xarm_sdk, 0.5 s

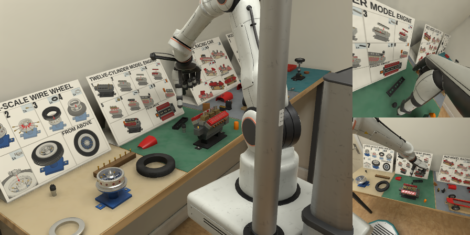R 686 -199 137, 2 1 -100, 72 -70 1, 94, tips 21 -12 176, 21 145 177, 9 62 106, -14 57 94, -30 55 84. Base. Camera -468 675 641, 75 -54 -38, -60 -80 -5
arm.set_servo_cartesian([685.5, -199.1, 137.2, 179.5, -1.0, 45.7])
arm.set_gripper_position(587)
arm.move_thumb(21.2, -11.9, 176.2)
arm.move_index(21.2, 144.6, 177.5)
arm.move_middle(9.1, 62.3, 105.6)
arm.move_ring(-14.0, 57.2, 93.7)
arm.move_little(-30.2, 55.4, 84.5)
base.move(0.0, 0.0, 0.0)

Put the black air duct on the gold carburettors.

arm.set_servo_cartesian([710.5, -204.7, 95.8, 179.9, -0.4, 34.4])
arm.set_gripper_position(583)
arm.move_thumb(21.3, -11.6, 175.8)
arm.move_middle(9.1, 62.3, 105.7)
arm.move_ring(-14.1, 57.3, 93.9)
arm.move_little(-29.7, 55.5, 84.1)
base.move(-0.1, 0.1, 0.0)
